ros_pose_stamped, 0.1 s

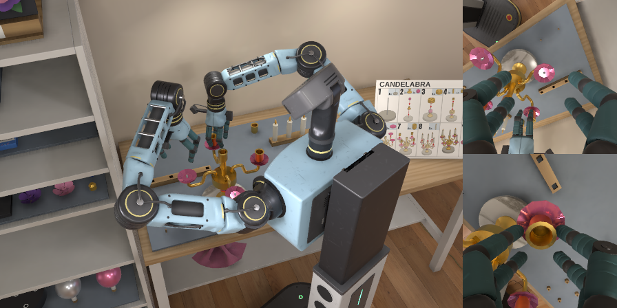R 481 1 217, -2 2 -100, 56 -83 -3, 35, tips 19 -26 131, 19 25 131, -19 25 131, -19 -24 131. L 383 221 359, 6 -9 -99, 81 58 0, 65, tips 18 40 131, 19 -41 131, -19 -40 131, -19 40 131. Base. Camera -499 751 1285, 57 -47 -68, -65 -76 -3
right_pose: {position: {x: 0.4807, y: 0.0012, z: 0.2165}, orientation: {x: -0.956, y: -0.293, z: 0.007, w: 0.011}}
right_gripper: {position: 0.0353}
right_thumb: {thumb_x: 0.0190, thumb_y: -0.0260, thumb_z: 0.1315}
right_index: {index_x: 0.0186, index_y: 0.0254, index_z: 0.1309}
right_middle: {middle_x: -0.0186, middle_y: 0.0249, middle_z: 0.1308}
right_ring: {ring_x: -0.0186, ring_y: -0.0243, ring_z: 0.1306}
left_pose: {position: {x: 0.3828, y: 0.2213, z: 0.3594}, orientation: {x: 0.456, y: 0.888, z: -0.027, w: 0.047}}
left_gripper: {position: 0.0648}
left_thumb: {thumb_x: 0.0184, thumb_y: 0.0405, thumb_z: 0.1308}
left_index: {index_x: 0.0186, index_y: -0.0406, index_z: 0.1311}
left_middle: {middle_x: -0.0186, middle_y: -0.0405, middle_z: 0.1312}
left_ring: {ring_x: -0.0186, ring_y: 0.0402, ring_z: 0.1311}
base: {forward: 0.0000, left: 0.0000, turn_left: 0.000}

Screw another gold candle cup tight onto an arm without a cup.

right_pose: {position: {x: 0.4886, y: -0.0058, z: 0.2171}, orientation: {x: -0.833, y: -0.553, z: 0.004, w: 0.013}}
right_thumb: {thumb_x: 0.0190, thumb_y: -0.0259, thumb_z: 0.1315}
right_index: {index_x: 0.0186, index_y: 0.0252, index_z: 0.1312}
right_ring: {ring_x: -0.0186, ring_y: -0.0258, ring_z: 0.1314}
left_pose: {position: {x: 0.3829, y: 0.2215, z: 0.3592}, orientation: {x: 0.456, y: 0.888, z: -0.027, w: 0.046}}
left_gripper: {position: 0.0655}
left_thumb: {thumb_x: 0.0188, thumb_y: 0.0409, thumb_z: 0.1307}
left_index: {index_x: 0.0186, index_y: -0.0414, index_z: 0.1311}
left_middle: {middle_x: -0.0186, middle_y: -0.0402, middle_z: 0.1312}
left_ring: {ring_x: -0.0186, ring_y: 0.0399, ring_z: 0.1311}
